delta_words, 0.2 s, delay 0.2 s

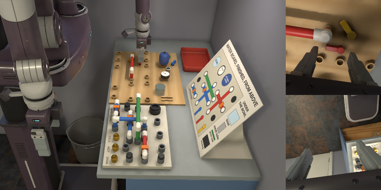R -232 581 522, 0 100 0, -1 0 100, 94. L 19 776 1264, -1 100 0, 3 0 100, 64. Base. Camera 828, 2 63 77, 100 -4 0

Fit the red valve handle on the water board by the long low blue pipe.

R away 1 tipaway 0 L left 3 down 23 away 2 B500500500
